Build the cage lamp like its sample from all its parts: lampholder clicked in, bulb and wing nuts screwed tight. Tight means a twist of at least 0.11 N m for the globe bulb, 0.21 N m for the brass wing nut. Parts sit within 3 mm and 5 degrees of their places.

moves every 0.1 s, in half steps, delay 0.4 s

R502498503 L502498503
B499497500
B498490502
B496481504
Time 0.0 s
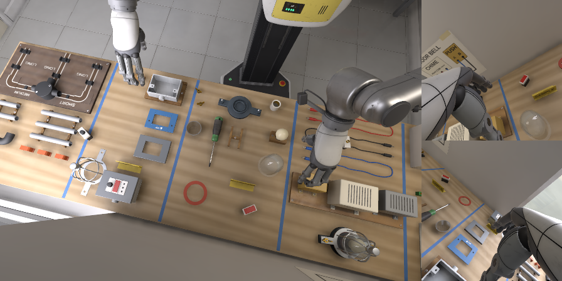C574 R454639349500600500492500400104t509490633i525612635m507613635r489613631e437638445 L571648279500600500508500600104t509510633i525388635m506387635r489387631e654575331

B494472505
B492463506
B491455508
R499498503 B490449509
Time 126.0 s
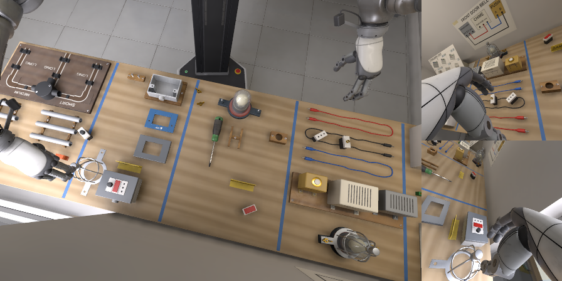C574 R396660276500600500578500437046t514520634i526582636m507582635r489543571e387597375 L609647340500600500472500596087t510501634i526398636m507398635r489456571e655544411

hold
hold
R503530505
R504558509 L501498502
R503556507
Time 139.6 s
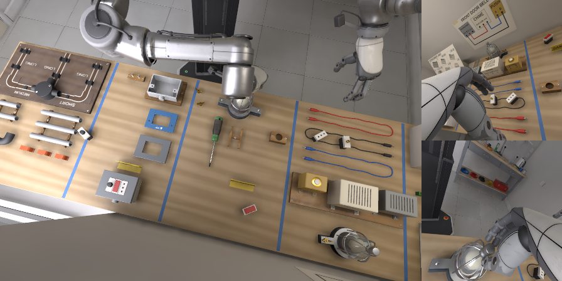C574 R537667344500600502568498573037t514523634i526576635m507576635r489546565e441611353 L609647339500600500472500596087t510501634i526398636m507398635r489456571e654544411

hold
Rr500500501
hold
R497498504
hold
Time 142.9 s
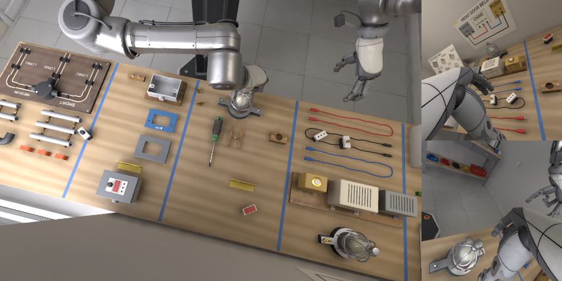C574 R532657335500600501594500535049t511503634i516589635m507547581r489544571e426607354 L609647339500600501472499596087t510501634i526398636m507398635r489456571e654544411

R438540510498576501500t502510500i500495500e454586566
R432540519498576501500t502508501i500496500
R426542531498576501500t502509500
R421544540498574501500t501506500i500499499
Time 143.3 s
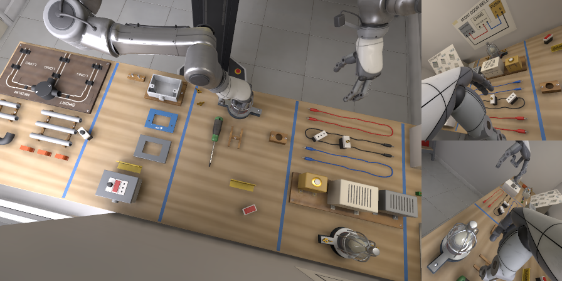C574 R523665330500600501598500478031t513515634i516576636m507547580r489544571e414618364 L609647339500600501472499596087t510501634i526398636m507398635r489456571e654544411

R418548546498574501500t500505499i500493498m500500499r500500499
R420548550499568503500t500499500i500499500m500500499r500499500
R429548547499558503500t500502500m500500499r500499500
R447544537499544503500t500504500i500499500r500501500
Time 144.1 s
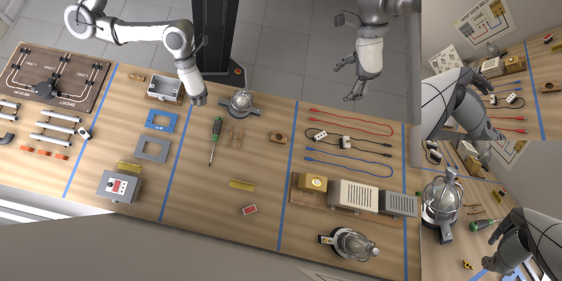C574 R493684344501600500530500405015t515528634i517570635m507547579r489543571e402650400 L609647339500600500472500596087t510501634i526398636m507398635r489456571e654544411

hold
hold
R512528501500494500500e508502494
R525556501503490501500e516508497
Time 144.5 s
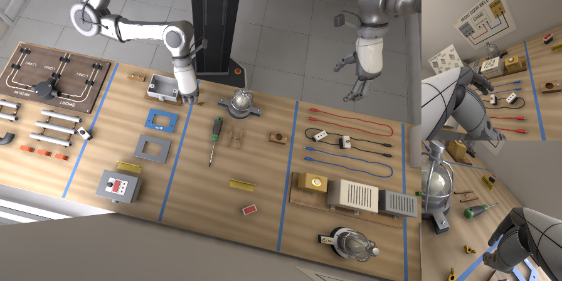C574 R489688346500600500520500402010t515531634i516569635m507547580r489544571e402652404 L609647339500600501472499596087t510501634i526398636m507398635r489456571e654544411

R518556500e515512504
R507540501e507510510
R499522503e502506508
Re499502503
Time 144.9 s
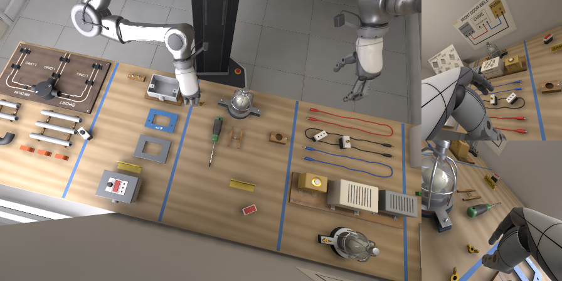C574 R492695346499600501524501403012t515530634i516570635m507547581r489544571e404653403 L609647339500600500472500596087t510501634i526398636m507398635r489456571e654544411

hold
hold
hold
hold
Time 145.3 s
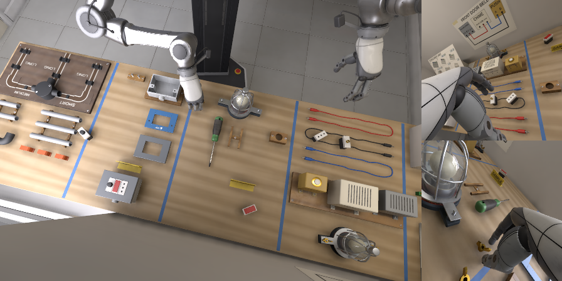C574 R493700346499600501525501403012t515530634i516570635m507547581r489544571e405655405 L609647339500600500472500596087t510501634i526398636m507398635r489456571e654544411

hold
R500498500
hold
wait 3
Rt500503500i500499500
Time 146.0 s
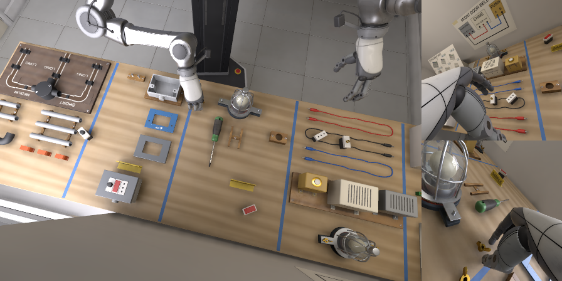C574 R493700346500600501525501403012t515530634i516570635m507547581r489544571e405655405 L609647339500600501472500596087t510501634i526398636m507398635r489456571e654544411

Rt501506500i500495500
Rt501506500
Rt501505500i501495500
Rt501505500i501495500
Rt501505500i501495500
Rt501505500i500495500
Rt501505500i500495500
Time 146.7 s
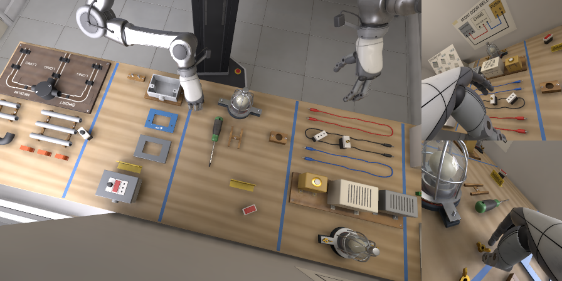C574 R493700346500600501525501403004t516536634i517566635m507547580r489544571e405655405 L609647339500600501472500596087t510501634i526398636m507398635r489456571e654544411

Rt501505500i501495500
Rt500501499i500497499
Rt500505498i501494498m500500498r500500499
Rt501508496i501491496m500500496r500500497
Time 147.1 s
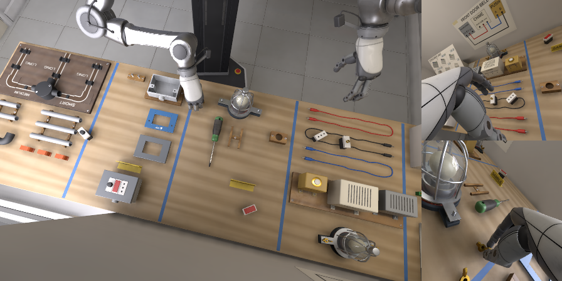C574 R493700346500600501525501403000t517541635i517560636m507547580r489544571e405655405 L609647339500600501472500596087t510501634i526398636m507398635r489456571e654544411

Rt501509497
Rt501509497m500500497r500500497
Rt500509498m500500497r500500497
Rt500509498m500500497r500500497
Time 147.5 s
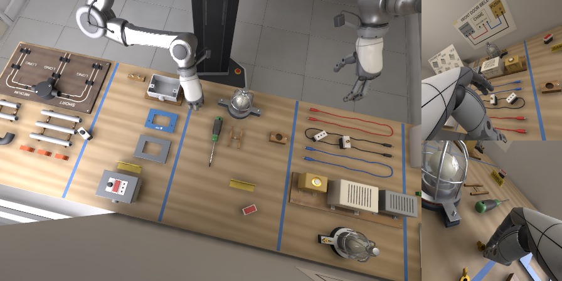C574 R493700346500600501525501403000t517542634i518558636m507547579r489544571e405655405 L609647339500600501472500596087t510501634i526398636m507398635r489456571e654544411

Rt500508497m500500497r500500497
R499496503t501508497m500500497r500501497
R499484503
R505466497499498498500t500508497m500500497r500501497
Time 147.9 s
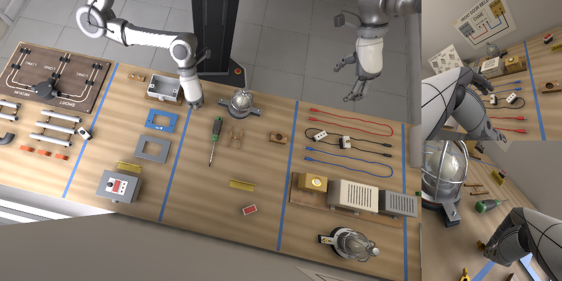C574 R493700346500600501525501403000t517543634i518558635m507547575r489544567e405655405 L609647339500600501472500596087t510501634i526398636m507398635r489456571e654544411

R531450481498492501500
R562440468500486500500t500508497m500500497r500501498
R581432475500482500500e557478420
R583436493500478500500
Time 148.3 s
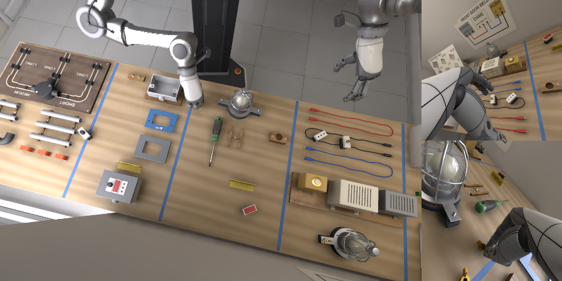C574 R493698346500600501525501403000t517543634i518558635m507547572r489545563e405654403 L609647339500600501472500596087t510501634i526398636m507398635r489456571e654544411

R565472529500476500500t500508498m500501499r500501499
R539512554499480498500
R516530543499488498500
R502532517
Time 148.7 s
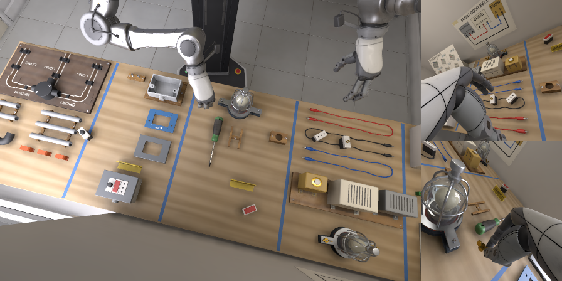C574 R507685340500600500536500407000t517543634i518558635m507547569r489546561e416650388 L609647339500600501472499596087t510501634i526398636m507398635r489456571e654544410

R497522504
hold
R500498500
hold
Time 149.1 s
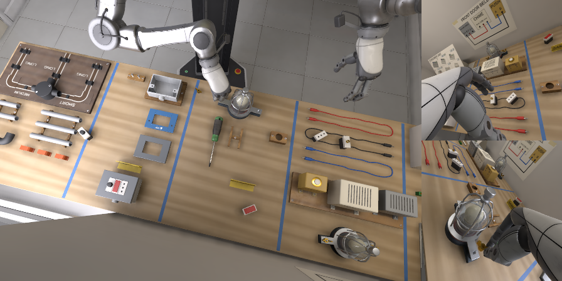C574 R515687348500600500547500412000t517543634i518558635m507548568r489547560e418653391 L609647340500600500472500596087t510501634i526398636m507398635r489456571e654544411

hold
hold
R496498502
hold
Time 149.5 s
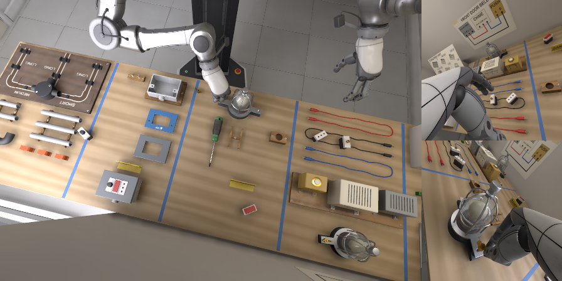C574 R515689348500600500547500412000t517543634i518558635m507548568r489547560e418654391 L609647339500600501472499596087t510501634i526398636m507398635r489456571e654544411

hold
hold
R496500502
R496502502499500498500
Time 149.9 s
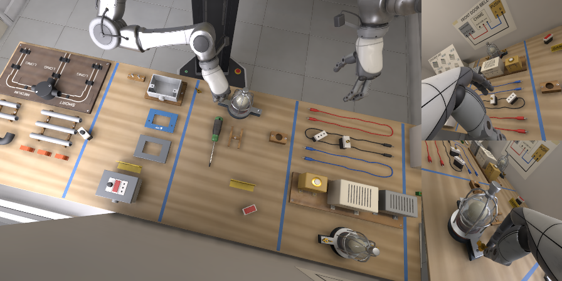C574 R515689348500600500547500412000t517543634i518558635m507548568r489547560e418654391 L609647339500600501472499596087t510501634i526398636m507398635r489456571e654544411

R496506500
R496508500499500498500
R496508502
R498508501499500498500
R498508501
R496508502
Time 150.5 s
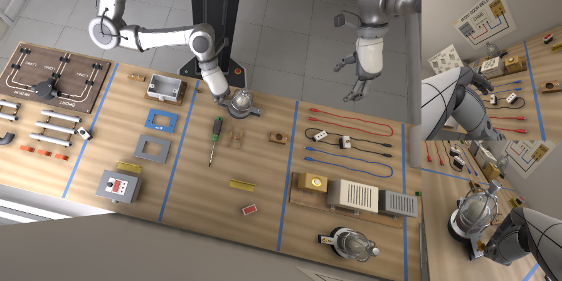C574 R515690348501600500547500412000t517543634i518558635m507548568r489547560e417654392 L609647339500600501472500596087t510501634i526398636m507398635r489456571e654544411

R497508504
R499506503
hold
hold
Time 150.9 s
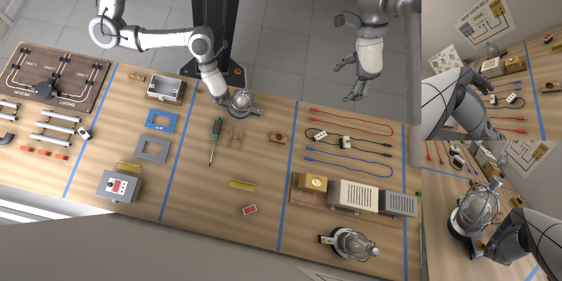C574 R515692347501600500547499412000t517543634i518558635m507548568r489547560e417655394 L609647339500600501472500596087t510501634i526398636m507398635r489456571e654544411

Rt500506498i501494498
Rt500502499i500498499
Rt500499500i500501500
hold
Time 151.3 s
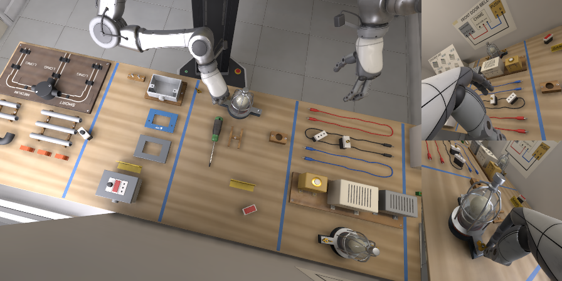C574 R515693348501600500547499412000t517542634i518559635m507548568r489547560e417655394 L609647339500600501472500596087t510501634i526398636m507398635r489456571e654544411

Rt500499500i500501500
Rt500499500i500501500
Rt499497500i499503500
Rt499493500i499507500m500499503r500499503
Rt499491500i499510500m500498505r500497506
Ri499508500m500499508r500497507
Rm500500505r500498507
Rm500500503r500499505
Rm500500502
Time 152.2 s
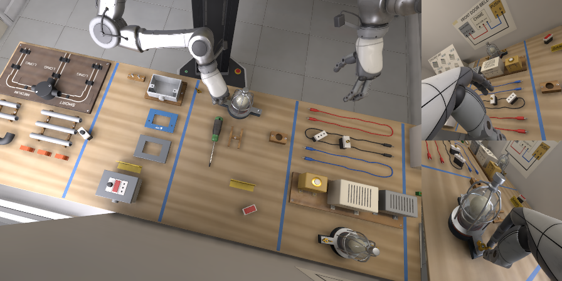C574 R515694348501600500547499412003t516537634i517563635m507548570r489546562e417655394 L609647339500600501472500596087t510501634i526398636m507398635r489456571e654544411

Rm500500502r500500502
Rm500500502
Rm500500502
Rm500500502
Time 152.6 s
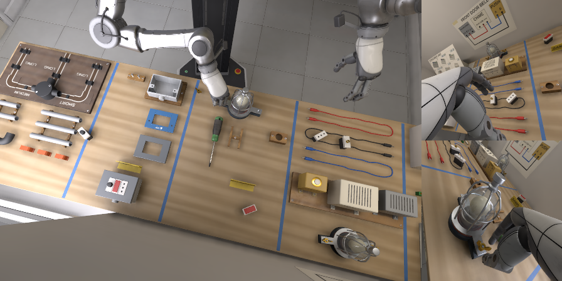C574 R515694348501600500547499412011t515532634i516570635m507547576r489543570e417655394 L609647339500600501472500596087t510501634i526398636m507398635r489456571e654544411

Rm499500502
L493498503499498503500
L482500509503494510500
L467502514505490520500
L450500520508482530500
L433498523510476540500
L417492526515470550500e494498487
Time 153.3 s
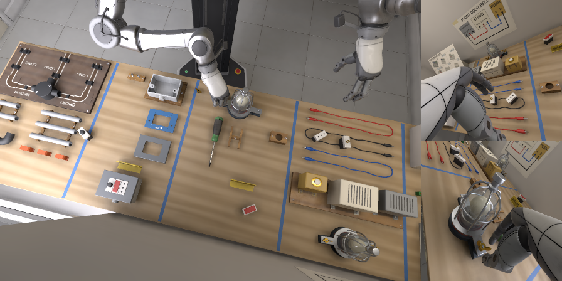C574 R515694348501600500547499412011t515531634i516570635m506546580r489543571e417655394 L608647340498600501471499596087t510501634i526398636m507398635r489456571e654544410

L405486528520462559500e493498486
L395476526522452565500e498504487
L389462522529444570500e498508486
L388450516535438578500e495506485
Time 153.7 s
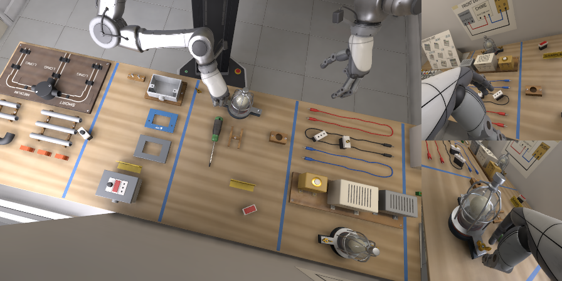C574 R515694348501600500547499412011t515531634i516570635m506546580r489543571e417655394 L595647344473596505459484590087t510501634i526398636m507398635r489456571e654545409

L390438506542430582500e495506485
L396428496549424583500e497510484
L407422482556418584500e497514484
Re498494492 L425422467563412585500e497514484
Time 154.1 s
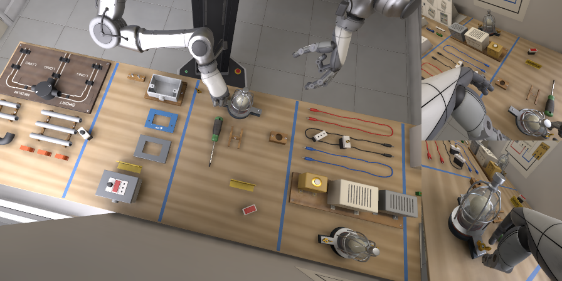C574 R515693348501600500547499412011t515531634i516570635m506546580r489543571e417655394 L571640349429570502447444564087t510501634i526398636m507398635r489456571e653546406

L444424456569408584500
L462434447575406584500
L480450441579406582500
L497468439583406580500
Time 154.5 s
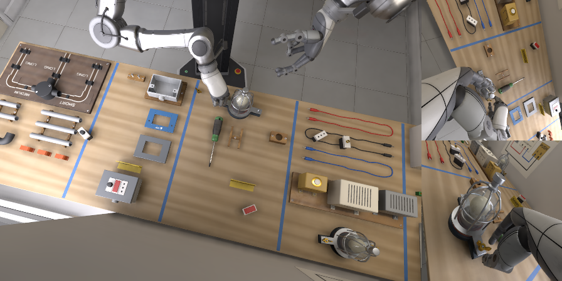C574 R515694348501600500547499412011t515531634i516570635m506546580r489543571e417655393 L549623345408522468474404506087t510501634i526398636m507398635r489456571e652547403

L511484444585406577500
L521504450586406572500
L527520458583408567500
L532534469580410561500
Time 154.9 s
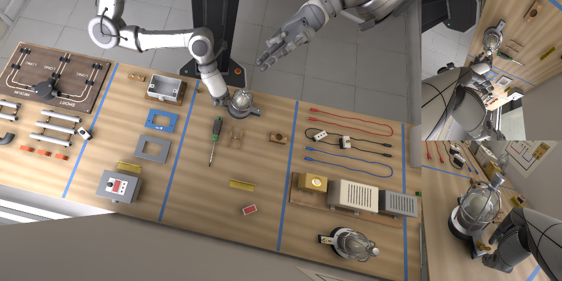C574 R515693348502600499547499412011t515531634i516570635m506546580r489543571e417654393 L544610330443509419547422458087t510501634i526398636m507398635r489456571e651549399

L533544482576414557500
L532550493573418550500e498524486
L530552503567422543500e498518487
L527552514562426537500e496514487
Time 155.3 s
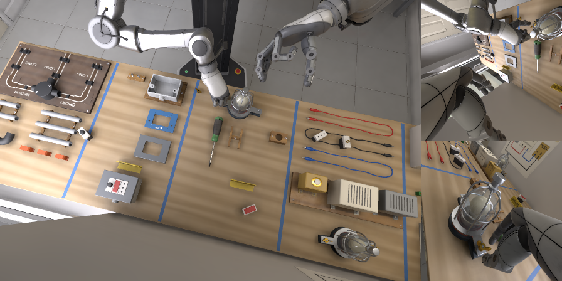C574 R515694348501600500547499412011t515531634i516570635m506546580r489543571e417654393 L551614319490550414597486481087t510501634i526398636m507398635r489456571e649551396

Ri501500500 L522550518554434530500
L518546523547442524500
L513538523540450519500
L510530522533458513500
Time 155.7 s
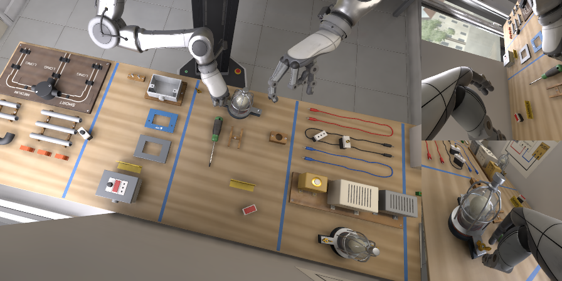C574 R515694348501600500547499412011t515531634i516570635m506546580r489543571e417654393 L559627319507588453590515542087t510501634i526398636m507398635r489456571e649555394

Ri499500500 L508522521526468508500
L505516515518478505500
L500508509510488502500
hold
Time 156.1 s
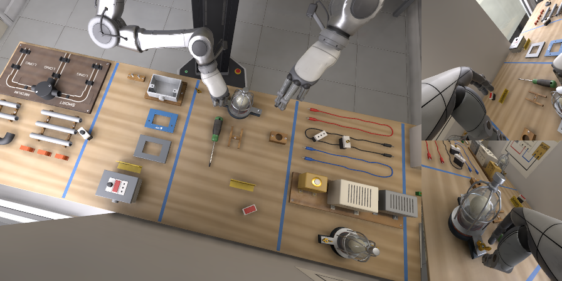C574 R515694348501600500547499412011t515531634i518570635m506546580r489543571e417654393 L563637325503599488562508578087t510501634i526398636m507398635r489456571e649557392

L499498503
L499498503
hold
hold
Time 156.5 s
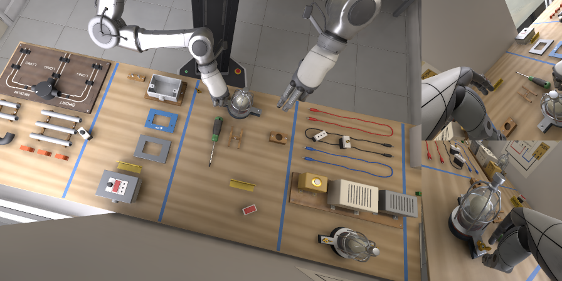C574 R515694348501600500547499412011t515531634i517570635m506546580r489543571e417654393 L564640327500600500549500587087t510501634i526398636m507398635r489456571e648557391

hold
hold
L495496504
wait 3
Li500499500
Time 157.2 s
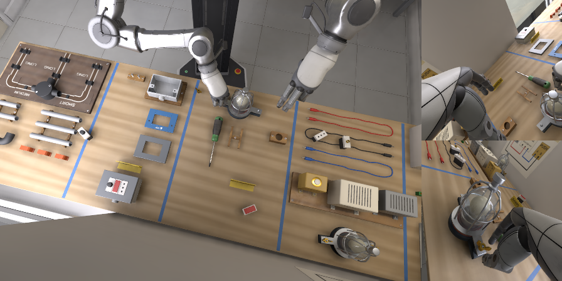C574 R515694348502600500547499412011t515531634i517570635m506546580r489543571e417654393 L564640328500600500550500587087t510501634i526398636m507398635r489456571e648557391

Lt500502500i498497500m498513499
Lt499505500i494493500m498542480
Lt499508499i493492499m499550460
Lt499507499i493494498m501536452
Li496498499m501515469
hold
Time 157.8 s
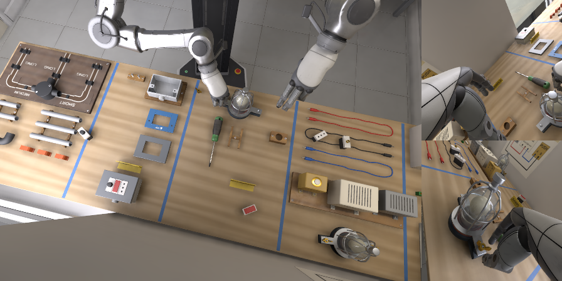C574 R515694348502600500547499412011t515531634i517570635m506546580r489543571e417654393 L564640328500600500550500587082t510503634i523394636m506415632r489456571e648557391

Lm500502493
hold
R498490501 Lt501494501i500504501
R498472501 Lt502490501i500508501
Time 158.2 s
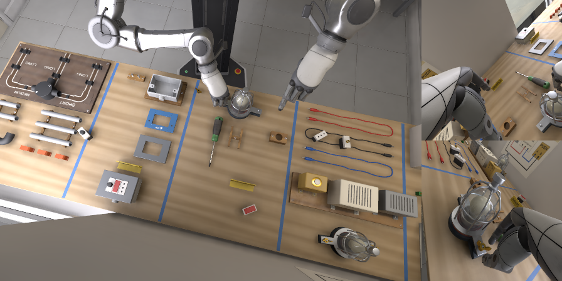C574 R515694348502600500547499412011t515531634i517570635m506546580r489543571e417654393 L564640328500600500550500587073t509510633i517389635m506452586r489456571e648557391

R488454488500498500500 L496492500t502488501i500511501
R471438463500494500500 L490482498t502489500i500510500
R451430435500492500500 L467490491t502490500i500510500
R431430411500488500500 L436518482500502500500t502490500i500510500
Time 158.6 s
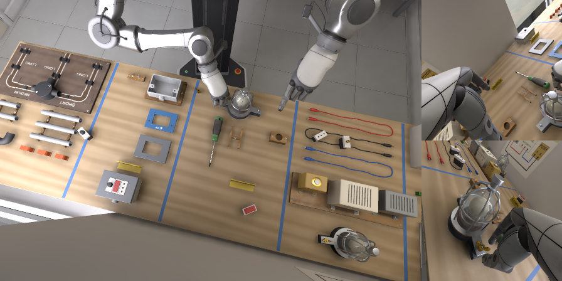C574 R515691347502600499547499412011t515531634i517570635m506546580r489543571e417653392 L564640328500600500550500587065t510505634i517393636m506453580r489456571e648557391

R417432409500486500500 L407544473500504500500t502490500i500511500
R406434423500486500500e422404475 L390556473500504500500t502490500i500511500
R397436447500484500500 L385560482498504501500t502490500i500511500
R391436477500484500500 L388562498498504501500t502491500i500511500e419568423
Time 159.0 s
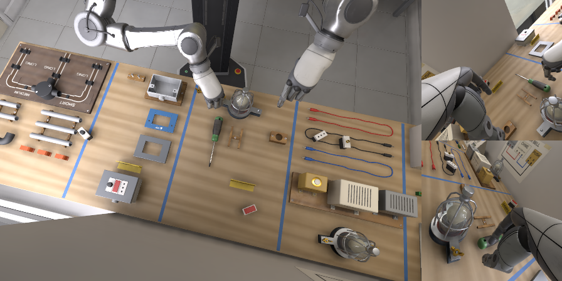C574 R505677334501600499552499415011t515531634i517570635m506546580r489543571e408641385 L557640325500600500550500586045t512491634i517406636m506453580r489456571e644558385

R385436506500486500500 L396562519498504501500t501492500i499511500e421566436
R377436530500486500500 L404564535498504501500t501493500i499506500e425574450
R378442547501486502500 L413566555498506501500t501492500i500506499e434580463
R390450557501486502500 L421564571498506501500t500499500i501506499e439582474
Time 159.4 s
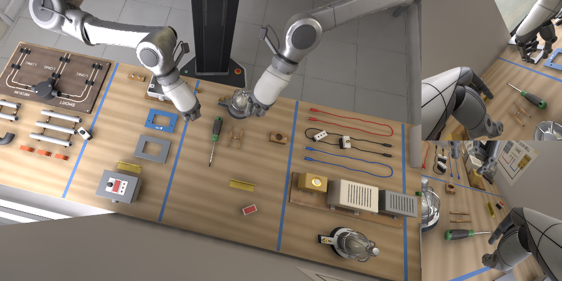C574 R483664322501600500562499422011t515531634i517570635m506546580r489543571e389621384 L533654321500600501553499585027t514479634i517420636m506453580r489456571e627571366

R411458551503490501500 L430564589498504501500i500503500e440586482
R438472541503494501500 L436566604498504501500t500499500e442592490
R466484525503496501500 L448564600i499500500e446592499
R487492511 L459564586501504502500t501492499i501506499m500500498r500500499e454582506
